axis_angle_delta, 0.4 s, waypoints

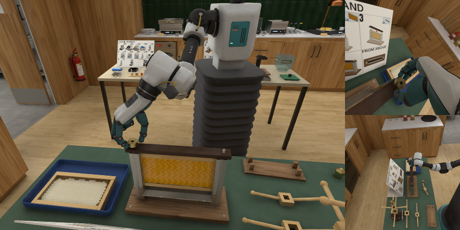R 551 -473 252, 0 0 -100, 33 -94 0, 31, tips 15 24 124, 23 70 125, 6 70 125, -10 43 56, -22 41 51. Base. Camera 1013 -395 599, -86 7 -50, 9 100 -2

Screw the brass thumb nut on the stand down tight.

position: 0.0 -0.1 0.0; rotation: 0.00 0.00 1.00 53.1; gripper: 3.8; thumb: 0.0 -0.4 0.0; index: 0.0 0.4 0.0; middle: 0.0 0.2 0.0; ring: 0.0 -0.3 0.9; little: 0.0 -0.2 0.7
base: 0.0 0.0 0.0
